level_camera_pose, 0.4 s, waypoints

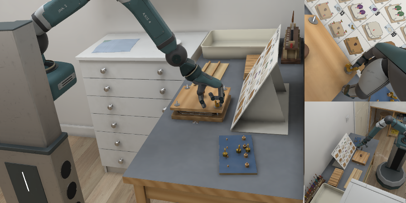R 144 639 1229, 0 100 0, 100 0 -4, 27, tips 15 18 124, 16 76 126, 7 44 74. Base. Camera 711, -5 44 90, 99 12 0
R536660557500600500600500496027t500500500i500500500m500500500 B500500500

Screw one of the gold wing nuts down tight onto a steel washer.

R529660562500600500600500500026t500499500i499498499 B500500499
